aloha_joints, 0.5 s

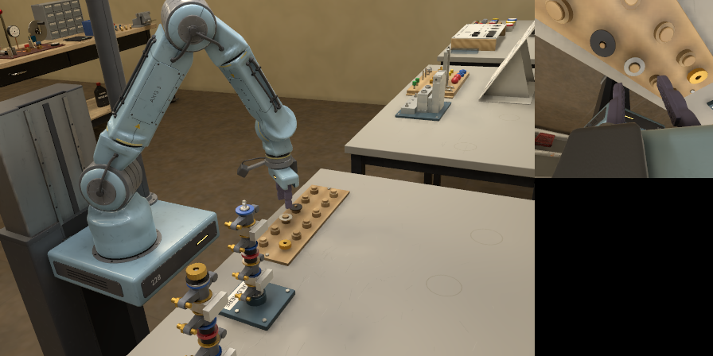R joints -24 30 25 126 -34 33 11, 349 275 77, 0 0 -100, 76 -65 0, 42. Torso joints 541. Base. Camera 911 -698 666, -47 77 -43, 87 49 -9
[-0.410, 0.522, 0.437, 2.205, -0.598, 0.579, 0.188, 0.58, 0.541, 0.000, 0.000, 0.000]

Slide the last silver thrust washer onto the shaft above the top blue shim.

[-0.477, 0.600, 0.356, 2.219, -0.638, 0.465, 0.282, 0.58, 0.541, 0.000, 0.000, 0.000]
